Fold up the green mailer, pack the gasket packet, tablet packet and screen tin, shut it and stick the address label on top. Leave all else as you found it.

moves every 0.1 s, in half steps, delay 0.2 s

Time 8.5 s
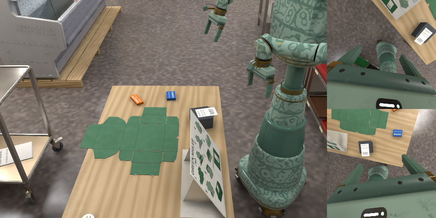C535 R561682670468594488467500594110e594633747 L602697555499600500456500590110e666637521

B495485506
B494482508
B494479509
B493475510
B492471512
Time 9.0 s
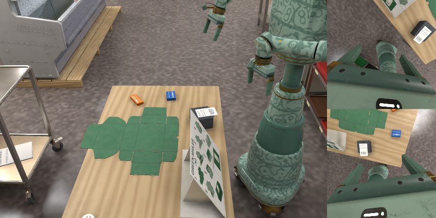C535 R560682675468594488465500594110e591633752 L603697560499600500454500589110e668637528

B491469513
B490466514
B490463515
B490461516
B489460517
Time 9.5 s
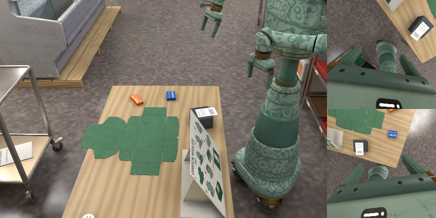C535 R558682686469594486461500592110e586633765 L606697573499600500450500587110e673637544

B488458518
B487456518
B487454519
B487453519
B487453519
